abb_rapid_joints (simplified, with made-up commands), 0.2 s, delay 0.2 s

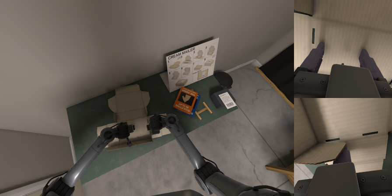R joints -2 3 -21 91 -65 -84 -8, 323 -62 25, -1 6 -100, 100 6 -1, 0. L joints 5 25 -44 98 -40 -71 90, 352 114 17, 21 1 -98, 6 -100 0, 80. Torso joints 756. Base. Head -8 68. Camera 217 -8 884, 37 -5 -93, -14 -99 0
T_ROB_R: MoveAbsJ [-2.1,3.0,-21.1,90.8,-64.9,-84.0,-7.6], v10, fine, tool0;
T_ROB_R: g_MoveTo 0.0;
T_ROB_L: MoveAbsJ [4.9,24.7,-44.3,97.6,-39.9,-71.3,90.2], v10, fine, tool0;
T_ROB_L: g_MoveTo 80.4;
Set_torso [756.3];
Set_base [0.0,0.0,0.0];
Set_head [-8.0,68.0];

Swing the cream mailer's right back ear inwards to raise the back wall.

T_ROB_R: MoveAbsJ [-0.8,-0.6,-12.8,93.2,-69.2,-91.1,-11.6], v200, fine, tool0;
T_ROB_R: g_MoveTo 54.5;
T_ROB_L: MoveAbsJ [5.9,25.8,-46.9,96.5,-37.1,-69.1,89.8], v60, fine, tool0;
Set_torso [755.3];
